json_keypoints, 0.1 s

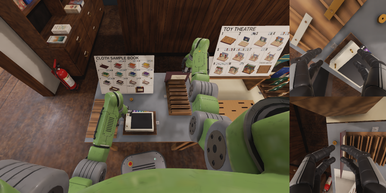R 668 -422 973, 25 -4 -97, -95 16 -26, 12, tips 19 -14 146, 18 14 146, -18 14 146, -18 -14 146. L 396 84 892, 1 0 -100, 51 -86 0, 92, tips 18 58 147, 18 -49 147, -18 -49 147, -18 52 147. Base. Head -10 60. Camera 100 -13 1651, 49 -9 -87, -17 -98 0
{"right": {"points": [637.6, -417.0, 1088.9, 683.2, -424.7, 977.0, 652.6, -419.6, 968.8], "thumb": [18.7, -13.7, 146.0], "index": [18.4, 14.5, 146.3], "middle": [-18.4, 13.8, 146.3], "ring": [-18.4, -14.3, 146.4]}, "left": {"points": [395.1, 84.6, 1011.7, 424.4, 36.6, 891.9, 367.4, 132.4, 891.5], "thumb": [18.5, 58.2, 146.8], "index": [18.4, -49.4, 146.9], "middle": [-18.4, -48.6, 146.7], "ring": [-18.4, 51.5, 146.9]}, "base": [0.0, 0.0, 0.000], "head": [-0.175, 1.046]}

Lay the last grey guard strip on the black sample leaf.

{"right": {"points": [637.5, -417.0, 1088.9, 683.2, -424.9, 977.0, 652.5, -419.8, 968.8], "thumb": [18.7, -13.1, 146.0], "middle": [-18.4, 13.6, 146.3], "ring": [-18.4, -14.0, 146.5]}, "left": {"points": [396.6, 122.2, 1004.8, 411.3, 77.8, 884.7, 383.4, 167.6, 884.9], "thumb": [18.5, 49.3, 146.8], "index": [18.4, -38.4, 146.9], "middle": [-18.4, -36.7, 146.7], "ring": [-18.4, 40.6, 146.9]}, "base": [0.0, 0.1, 0.000]}
